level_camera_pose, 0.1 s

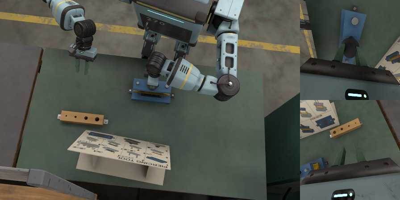R -243 1281 605, -14 82 -56, -96 1 26, 30. L 87 1339 580, 0 100 0, -15 0 -99, 32. Base. Camera 2349, 5 94 34, 100 -5 0
R439820401486582444404501526030 L522835395500600500485500401032 B500500500

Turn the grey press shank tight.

L522835395500600500484500401024
